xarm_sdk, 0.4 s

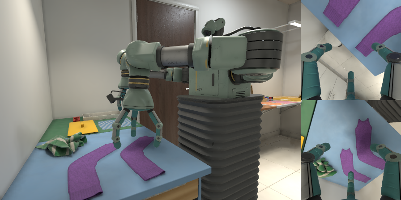R 494 -145 988, -1 0 -100, -6 100 0, 108, tips 0 -64 146, 53 31 147, -53 31 147. L 583 197 940, 9 1 -100, -22 -97 -3, 108, tips 0 65 147, 53 -30 147, -53 -30 147. Base. Camera 734 607 1104, -44 -89 -11, -90 44 -2
right.set_servo_cartesian([494.1, -144.6, 988.3, 180.0, -0.4, -176.8])
right.set_gripper_position(649)
right.move_thumb(0.0, -64.5, 146.4)
right.move_index(52.8, 30.7, 146.5)
right.move_middle(-52.8, 30.7, 146.5)
left.set_servo_cartesian([583.4, 197.3, 940.1, -178.4, -4.7, -13.1])
left.set_gripper_position(646)
left.move_thumb(0.0, 65.0, 147.0)
left.move_index(52.6, -30.0, 146.9)
left.move_middle(-52.6, -30.0, 146.9)
base.move(0.0, 0.0, 0.0)

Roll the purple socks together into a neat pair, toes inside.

right.set_servo_cartesian([553.5, -126.3, 910.5, 180.2, 0.0, -173.9])
right.set_gripper_position(466)
right.move_thumb(0.0, -52.4, 146.4)
right.move_index(36.3, 21.0, 146.5)
right.move_middle(-36.3, 21.0, 146.5)
left.set_servo_cartesian([677.6, 169.0, 898.9, -175.5, -9.5, -24.5])
left.set_gripper_position(473)
left.move_thumb(0.0, 52.9, 147.0)
left.move_index(37.0, -21.3, 146.9)
left.move_middle(-37.1, -21.3, 146.9)
